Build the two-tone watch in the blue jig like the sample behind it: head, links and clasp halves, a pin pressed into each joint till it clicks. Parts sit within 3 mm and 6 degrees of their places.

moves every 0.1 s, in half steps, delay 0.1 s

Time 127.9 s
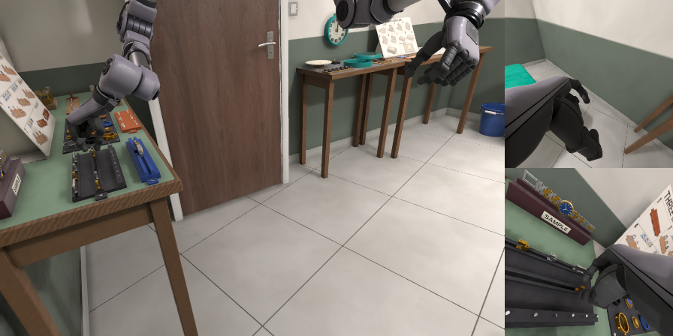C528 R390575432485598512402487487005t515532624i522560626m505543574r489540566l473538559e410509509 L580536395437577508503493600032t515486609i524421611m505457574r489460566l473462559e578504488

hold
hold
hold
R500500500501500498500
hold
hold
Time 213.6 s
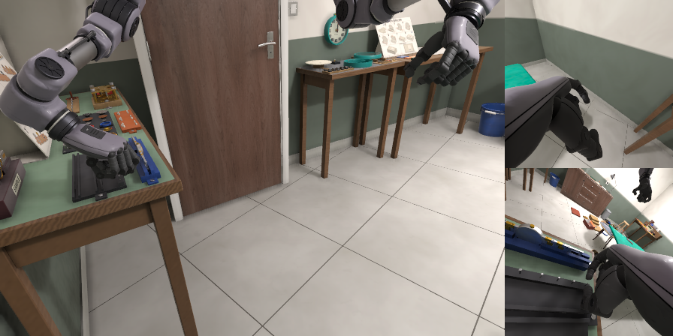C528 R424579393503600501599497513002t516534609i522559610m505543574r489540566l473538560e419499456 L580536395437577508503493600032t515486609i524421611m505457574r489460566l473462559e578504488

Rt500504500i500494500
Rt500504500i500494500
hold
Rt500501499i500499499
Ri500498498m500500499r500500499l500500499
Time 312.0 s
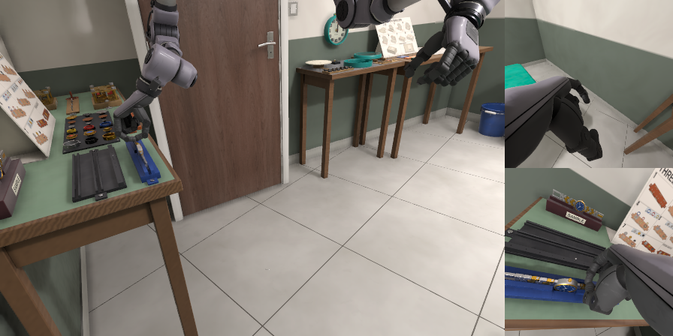C528 R420574435503599488401502487000t515541608i521549609m505544566r488541558l473539553e427515524 L580536395437577508503493600032t515486609i524421611m505457574r489460566l473462559e578504488

hold
Rt501500499i500501499m500500502r500500502l500500502
Rt501496500i501506500m500500505r500499505l500499504
Rt501493501i501509501m500500506r500499506l500499505
Rm500500506r500499505l500499504
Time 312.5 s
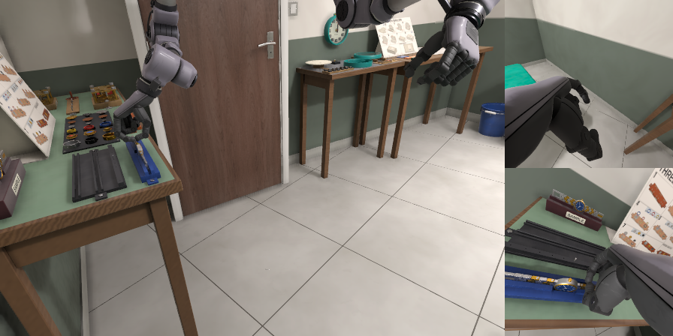C528 R420574435503599488401502487000t516539608i521553609m505543570r489541562l473538556e427515524 L580536395437577508503493600032t515486609i524421611m505457574r489460566l473462559e578504488

Rl500499503
hold
Ri500501500l500500501
R500498500
R500490500505500504500
R500480503511500505500
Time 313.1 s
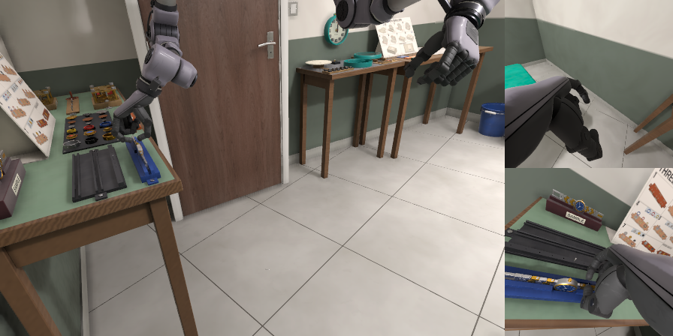C528 R420574435503599489401501487003t516534609i522560610m505543574r489540566l473537560e427515524 L580536395437577508503493600032t515486609i524421611m505457574r489460566l473462559e578504488

R503476502514500508500
R502478504514500508500
R503488502509500504500
hold
R499500502
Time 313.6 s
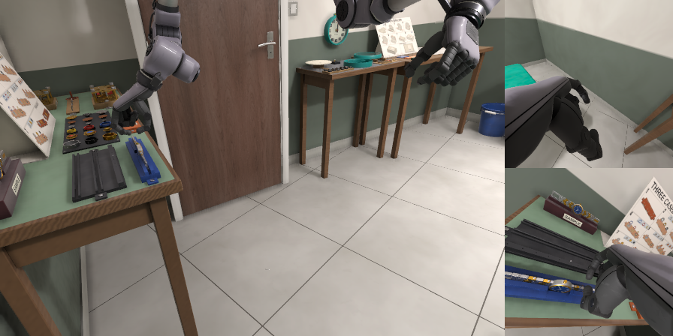C528 R420569436497600498401497487003t516534609i522560610m505544574r489540566l473537560e430516521 L580536395437577508503493600032t515486609i524421611m505457574r489460566l473462559e578504488

hold
hold
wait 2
R507510500
R515520503
R515522503
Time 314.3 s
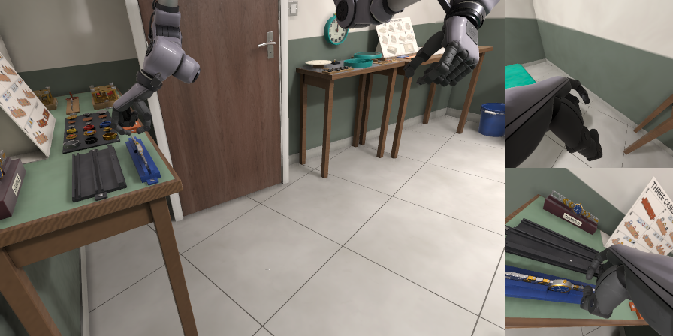C528 R420570437497600498401497487003t516534609i522560610m505544574r489540566l473537560e431516521 L580536395437577508503493600032t515486609i524421611m505457574r489460566l473462559e578504488

R509518502
R502516501
R502516501
R503516502
R502518504
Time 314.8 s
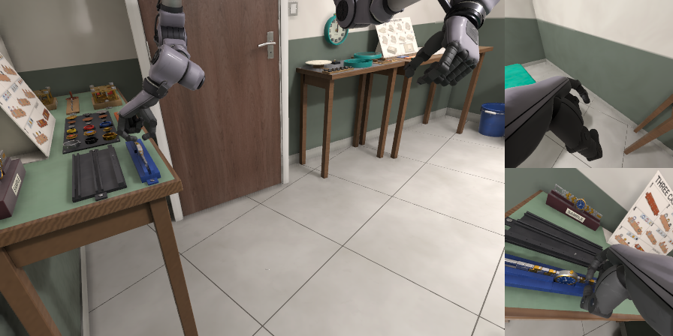C528 R422575437497600498401497487002t516534609i522559608m505544574r489540566l473537560e434517522 L580536395437577508503493600032t515486609i524421611m505457574r489460566l473462559e578504488

R502516504i500502503
hold
Ri500503504
Ri500504504
hold
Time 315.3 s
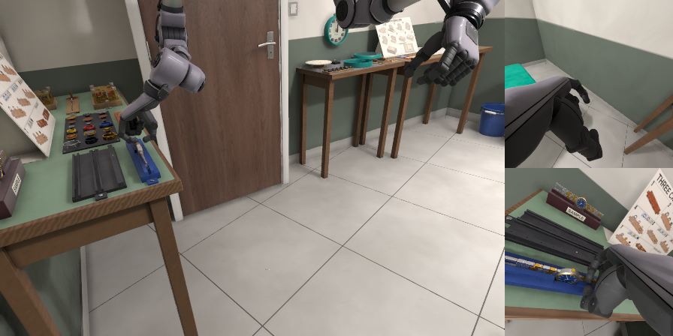C528 R422576437497600498401497487002t516534609i522558608m505544574r489540566l473537560e435518522 L579536395437577508503493600032t515486609i524421611m505457574r489460566l473462559e578504488

R502506504i500504505
R498494499i500505505
R490482493
R470484473
R450490453i500499499
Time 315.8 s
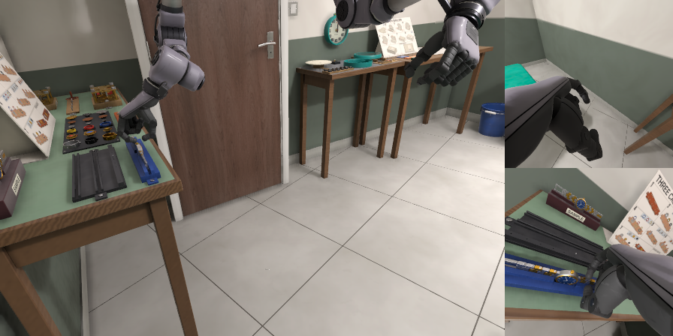C528 R422574437497600498401497487004t516534609i522562612m505543574r489540566l473537560e433517521 L580536395437577508503493600032t515486609i524421611m505457574r489460566l473462559e578504488

R443496443i500497497
R447500447
R461510462
R478518479
R490524493
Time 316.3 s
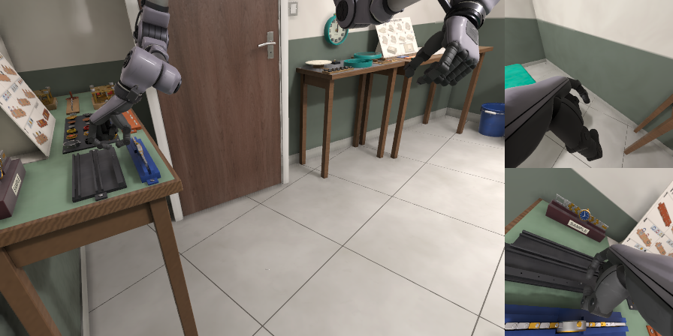C528 R409574424498600499401497487003t516534609i522560610m505544574r489540566l473537560e422515508 L580535395437577508503493600032t515486609i524421611m505457574r489460566l473462559e578504488

R497524498
R500516500
R502506501
hold
hold
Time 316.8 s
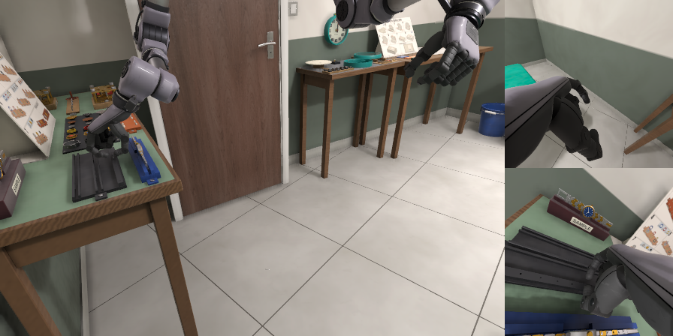C528 R408579423497600498401497487003t516534609i522560610m505544574r489540566l473537560e423516507 L580536395437577508503493600032t515486609i524421611m505457574r489460566l473462559e578504488

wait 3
Rt500503500i500496500
Rt500504500i500495500
Ri500495500
Rt500504500i500495500
Rt500504500i500495500
Rt500504500
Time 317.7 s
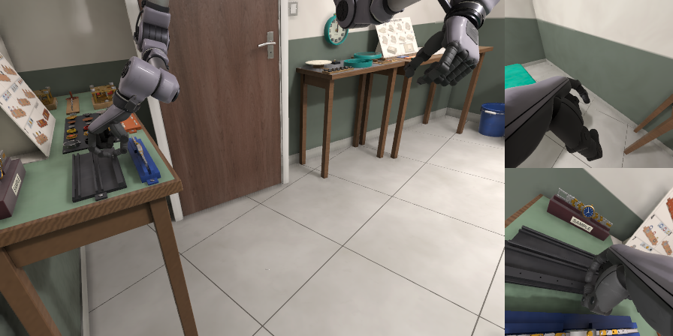C528 R408579423497600498401497487000t516538609i521554610m505544574r489540566l473537560e423516507 L580536395437577508503493600032t515486609i524421611m505457574r489460566l473462559e578504488

Rt500500499i500499499
Ri500499498m500500499r500500499l500500499
Rt500500499m500500498l500500498
Rt500502499i500498499r500500498
Ri500498500m500500498
